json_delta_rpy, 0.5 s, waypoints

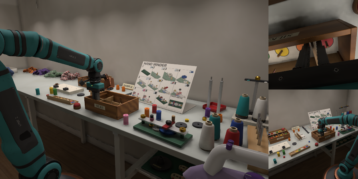R 412 198 857, 0 0 -100, -36 93 0, 16. Base. Camera 62 -814 1220, 51 82 -26, 85 -53 -1

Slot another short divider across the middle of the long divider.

{"arm": {"position": {"x": 14.3, "y": 41.9, "z": 70.7}, "rotation": {"roll": 0.1, "pitch": 0.0, "yaw": 0.0}, "grip": 0.20}, "base": {"forward": 0.0, "left": -0.2, "turn_left": 0.0}}
